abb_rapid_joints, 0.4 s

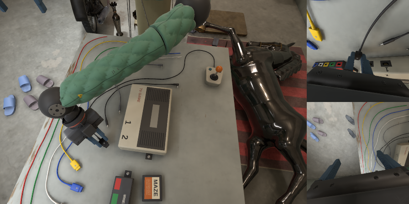R joints 119 67 -103 116 -74 98 -131, 651 -388 1109, 0 0 -100, 0 100 0, 110. L joints 86 -7 -97 48 63 -91 109, 989 -170 838, 31 39 -87, -79 61 -1, 19. Torso joints 587. Camera 1110 11 1415, -44 1 -90, -2 100 2
T_ROB_R: MoveAbsJ [119.1,67.4,-102.7,116.1,-74.3,97.8,-131.5], vmax, fine, tool0;
T_ROB_R: g_MoveTo 110.0;
T_ROB_L: MoveAbsJ [86.0,-7.3,-97.3,47.5,62.8,-91.1,109.5], vmax, fine, tool0;
T_ROB_L: g_MoveTo 19.3;
Set_torso [586.7];

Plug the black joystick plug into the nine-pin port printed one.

T_ROB_R: MoveAbsJ [119.1,67.4,-102.6,116.0,-74.3,97.9,-131.5], vmax, fine, tool0;
T_ROB_L: MoveAbsJ [85.5,-6.9,-96.2,49.7,65.9,-100.0,125.9], vmax, fine, tool0;
T_ROB_L: g_MoveTo 0.0;
Set_torso [585.7];
